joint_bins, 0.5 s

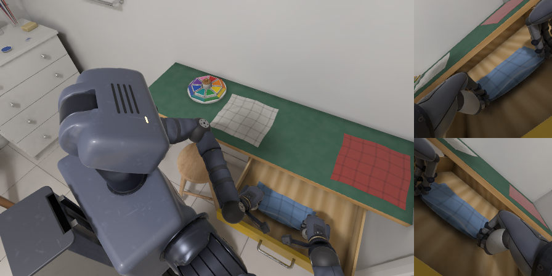R joints 6 79 -41 117 42 -21 30, 431 -313 761, 11 11 -99, 90 41 15, 0, tips 15 35 124, 21 48 125, 4 46 125, -13 47 122, -28 49 109. L joints 61 -9 -108 99 19 -106 122, 374 -134 762, 16 -3 -99, -97 -17 -15, 0, tips 14 -37 125, 21 -51 126, 4 -53 125, -12 -47 122, -28 -49 109. Torso joints 650. Base. Camera 39 -277 1643, 38 47 -80, 74 -67 -5

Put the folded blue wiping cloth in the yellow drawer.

104 133 136 128 99 144 151 0 128 128 128 128 128 128 128 128 128 128 128 128 128 128 128 108 125 130 124 108 122 122 0 128 128 128 128 128 128 128 128 128 128 128 128 128 128 128 128 128 128 128
